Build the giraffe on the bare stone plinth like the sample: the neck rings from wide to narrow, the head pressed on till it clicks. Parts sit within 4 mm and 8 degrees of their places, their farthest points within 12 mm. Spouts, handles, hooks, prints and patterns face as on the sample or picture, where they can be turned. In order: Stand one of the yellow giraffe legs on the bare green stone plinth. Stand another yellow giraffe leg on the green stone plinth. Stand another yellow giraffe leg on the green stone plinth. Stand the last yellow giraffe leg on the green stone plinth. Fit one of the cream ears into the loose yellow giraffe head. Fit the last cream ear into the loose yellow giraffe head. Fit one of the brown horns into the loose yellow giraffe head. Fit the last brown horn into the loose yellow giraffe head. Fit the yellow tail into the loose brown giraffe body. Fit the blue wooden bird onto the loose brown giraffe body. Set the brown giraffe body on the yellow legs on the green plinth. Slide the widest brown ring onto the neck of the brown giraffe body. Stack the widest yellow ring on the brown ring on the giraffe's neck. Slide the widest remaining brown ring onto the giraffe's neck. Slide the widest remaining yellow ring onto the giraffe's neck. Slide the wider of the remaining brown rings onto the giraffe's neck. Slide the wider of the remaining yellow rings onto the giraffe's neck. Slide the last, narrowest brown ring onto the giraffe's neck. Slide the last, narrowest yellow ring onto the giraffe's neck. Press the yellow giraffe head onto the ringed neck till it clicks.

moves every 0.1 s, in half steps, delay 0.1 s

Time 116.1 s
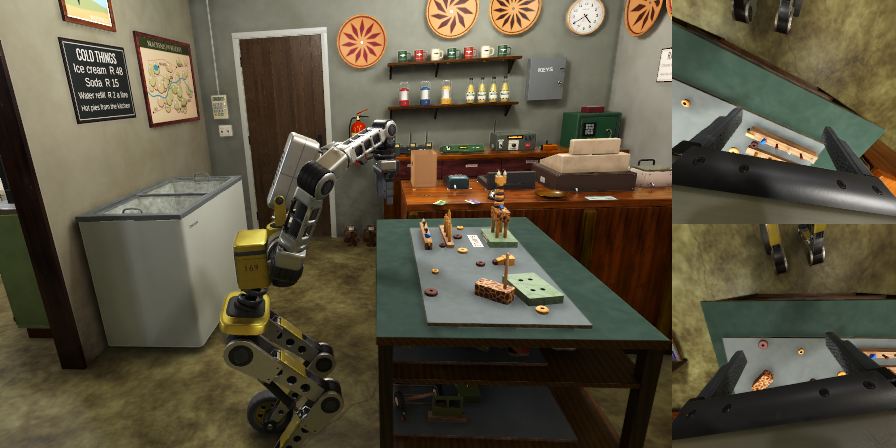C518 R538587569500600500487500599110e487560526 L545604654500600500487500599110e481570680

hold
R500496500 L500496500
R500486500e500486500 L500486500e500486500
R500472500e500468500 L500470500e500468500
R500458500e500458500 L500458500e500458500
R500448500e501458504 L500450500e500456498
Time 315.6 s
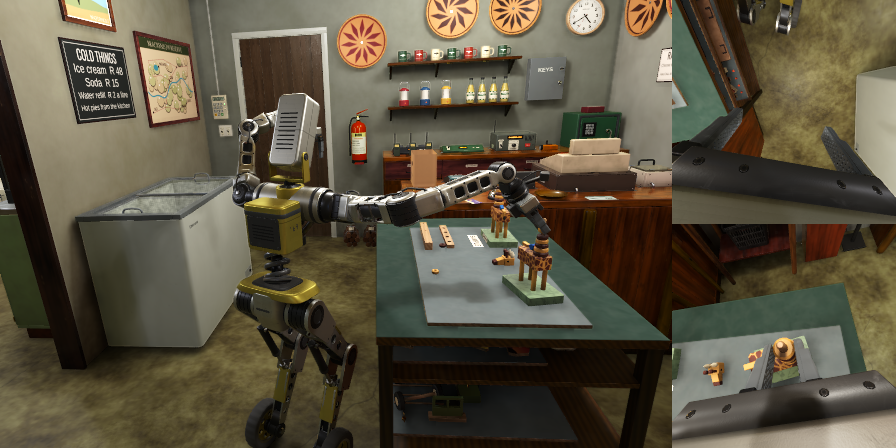C518 R649607534562579500500500400028e547583523 L470573723500600500414500551110e410539689

R500504500
R500502500
hold
hold
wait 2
R500502500500500500513
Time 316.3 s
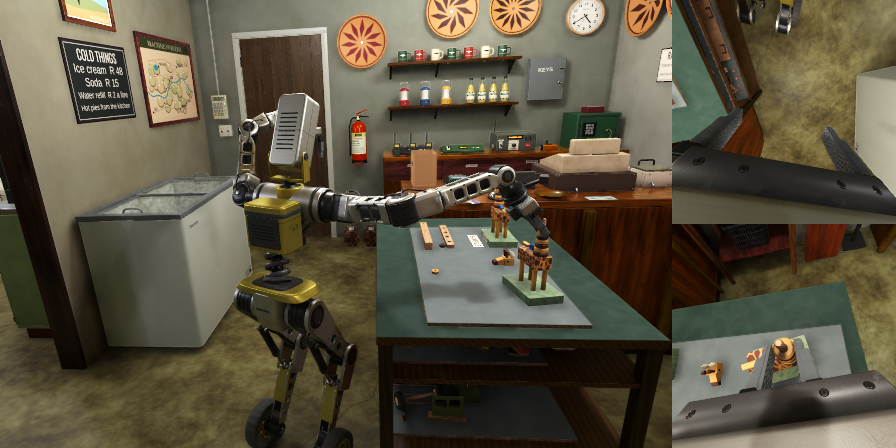C518 R649608534562579500500500400028e547583523 L470573723500600500414500551110e410539689

hold
hold
hold
R498494500
R492484501
R484472500e494496497
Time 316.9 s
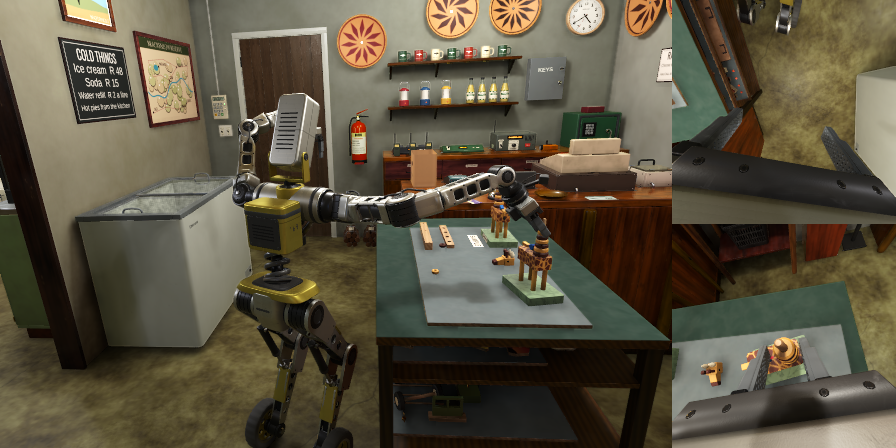C518 R649607534562579500500500400041e546583522 L470573723500600500414500551110e410539689

R476458501e489494494
R473460506
R475476519
R478502539500500502500
R477522559
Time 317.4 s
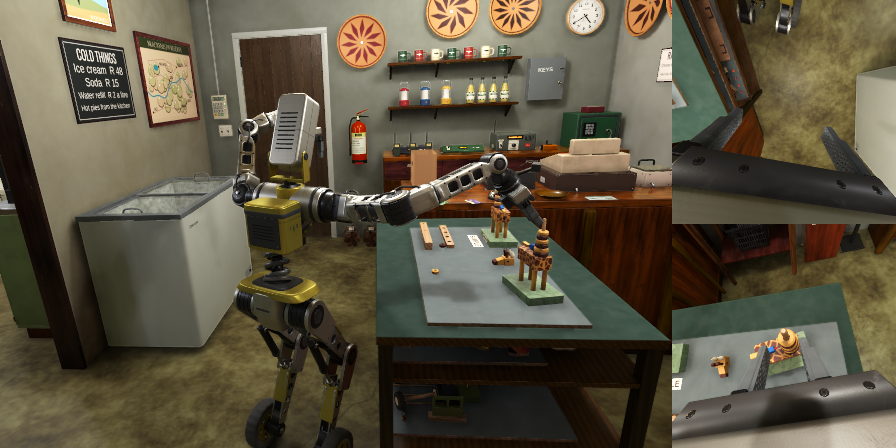C518 R643599537562579500500500400041e543581521 L470573723500600500414500551110e410539689

R473536577502500502500
R471542587501500504500
R469544590
R468544592499498504500e515502508
R469542590499498504500e523506511
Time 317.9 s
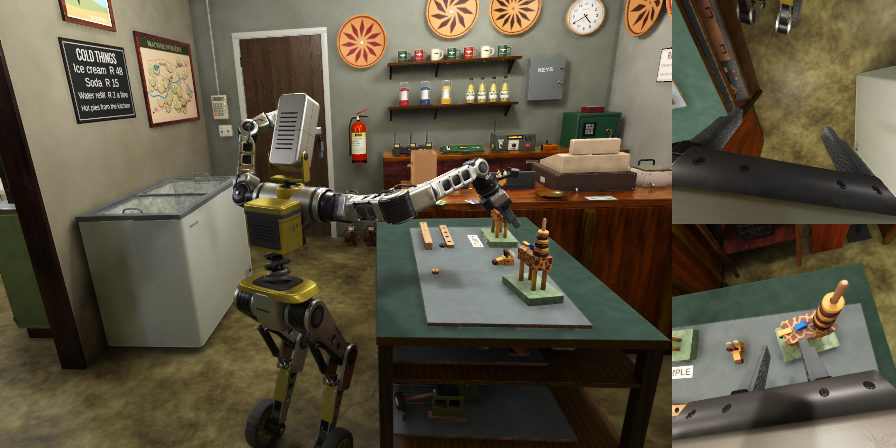C518 R635610559560580500500500400041e543580521 L470573723500600500414500551110e410539689

R471544591501500504500
R470544593501500504503
R468544592
R468544592499500504500
R469544590501500504500
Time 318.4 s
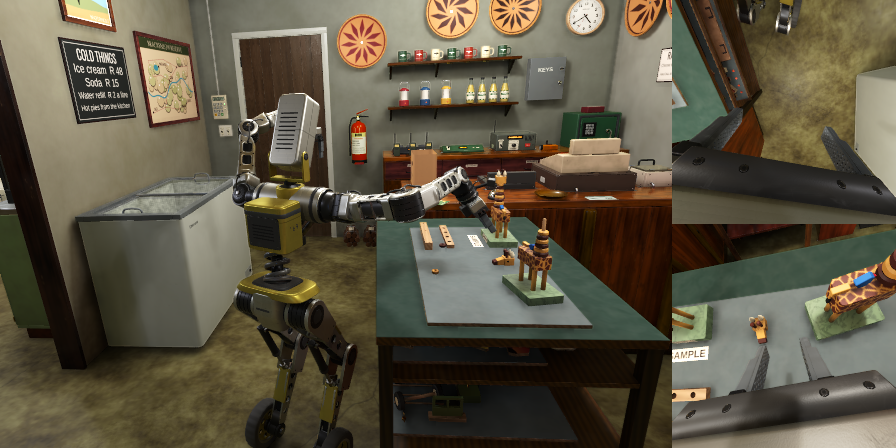C518 R626622584557582500501500400044e553581528 L470573723500600500414500551110e410539689

R471544591501500504500
R471544591
R468544592499498504500
R468542592
R468542592501500504500
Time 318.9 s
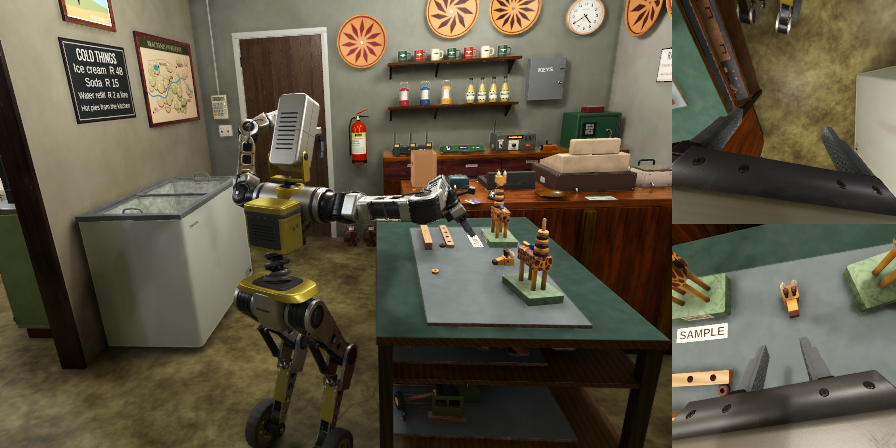C518 R618634609554584500501500400044e568590542 L470573723500600500414500551110e410539689

R469544590501500504500
R471544591
R471544591500500502500
R471540587499500504500
R473536577
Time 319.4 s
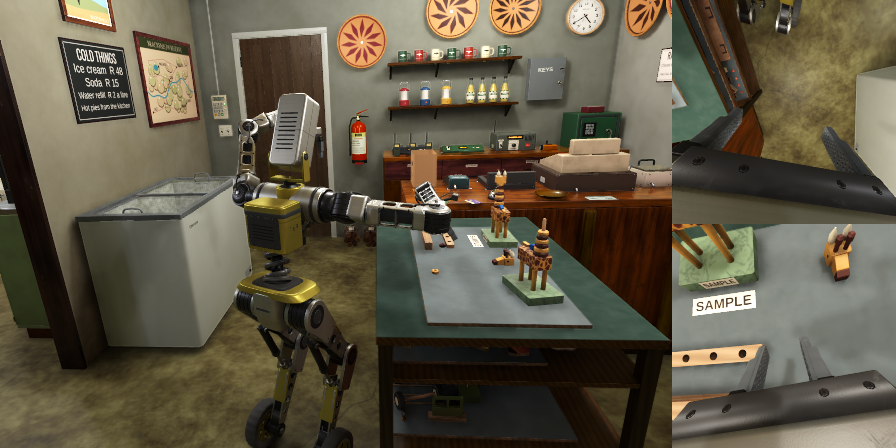C518 R609646634551586500501500400044e579606565 L470573723500600500414500551110e410539689

R480528558500498502503e510522558
R489516537e505510533
R495506520502500500500
R497504508
R498502502
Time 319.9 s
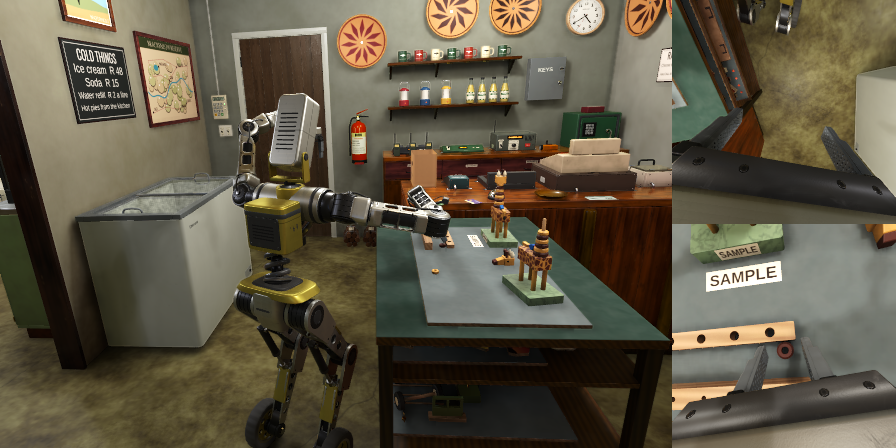C518 R605651646550586501501500400047e580611574 L470573723500600500414500551110e410539689

hold
hold
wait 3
R500508500
R500514500
R500524500
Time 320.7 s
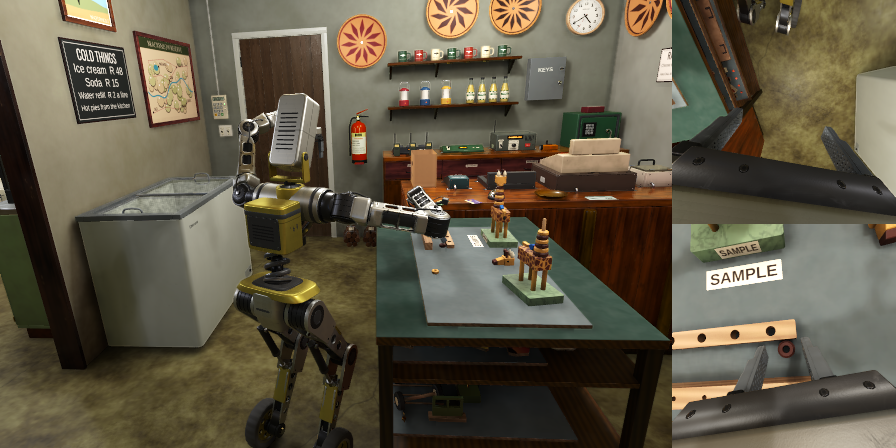C518 R605652646550586501501500400047e580611574 L470573723500600500414500551110e410539689

R500530500
R500526500
R498516500
R498508500
hold
